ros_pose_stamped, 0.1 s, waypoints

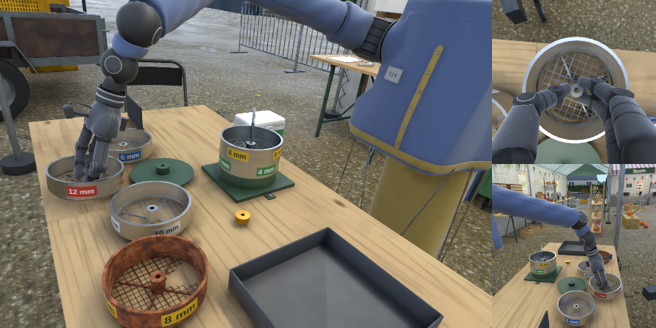R 1046 -107 43, 35 5 -93, 13 -99 -1, 9, tips 0 -15 175, 15 15 177, -15 17 177. Camera 1049 622 445, -45 -76 -46, -88 46 9
pose: {position: {x: 1.0458, y: -0.1070, z: 0.0428}, orientation: {x: -0.982, y: -0.062, z: -0.180, w: 0.015}}
gripper: {position: 0.0091}
thumb: {thumb_x: 0.0000, thumb_y: -0.0154, thumb_z: 0.1749}
index: {index_x: 0.0152, index_y: 0.0154, index_z: 0.1770}
middle: {middle_x: -0.0152, middle_y: 0.0170, middle_z: 0.1771}

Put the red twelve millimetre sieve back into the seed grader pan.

pose: {position: {x: 1.0262, y: -0.1035, z: 0.1065}, orientation: {x: -0.981, y: -0.067, z: -0.179, w: 0.013}}
gripper: {position: 0.0000}
thumb: {thumb_x: 0.0000, thumb_y: 0.0089, thumb_z: 0.1626}
index: {index_x: 0.0152, index_y: -0.0041, index_z: 0.1686}
middle: {middle_x: -0.0152, middle_y: -0.0022, middle_z: 0.1692}
